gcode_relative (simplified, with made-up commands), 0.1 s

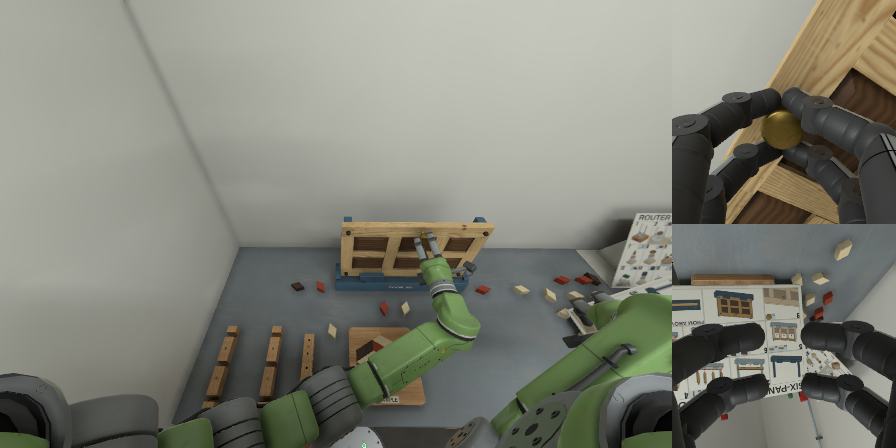R 296 -549 343, 30 -53 -79, 95 23 21, 20, tips 18 -18 131, 18 18 130, -18 18 131, -18 -18 130. L 563 -266 311, 100 -1 0, -1 -50 -87, 0, tips 19 6 146, 18 -10 146, -18 -7 146, -18 6 145. Base. Head 0 45. Camera 113 -3 830, 71 0 -71, 0 -100 0

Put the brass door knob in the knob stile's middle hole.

T1 G91 G1 X0.0 Y0.0 Z0.0 A0.0 B0.0 C0.0 S19.3
T2 G91 G1 X1.3 Y-0.1 Z0.0 A0.0 B0.0 C0.0 S0.5
